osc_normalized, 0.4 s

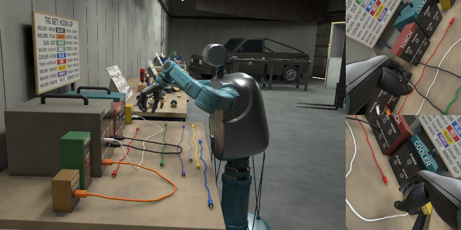R 535 -194 926, 9 -13 -99, 90 43 3, 29, tips 15 24 124, 23 69 125, 6 69 125. L 488 299 1013, 4 14 -99, -96 27 0, 28, tips 15 -25 125, 24 -68 125, 6 -68 125. Base. Camera 320 1857 1324, 3 -98 -21, -100 -4 3

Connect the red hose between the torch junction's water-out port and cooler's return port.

[0.056, 0.169, -0.050, 0.002, -0.029, -0.446, 0.38, 0.000, 0.000, 0.000, 0.000, 0.000, 0.000, 0.000, 0.000, 0.000, 0.000, 0.000, 0.000, 0.000, 0.000, 0.000, 0.42, 0.000, 0.000, 0.000, 0.000, 0.000, 0.000, 0.000, 0.000, 0.000, 0.000, 0.000, 0.000]
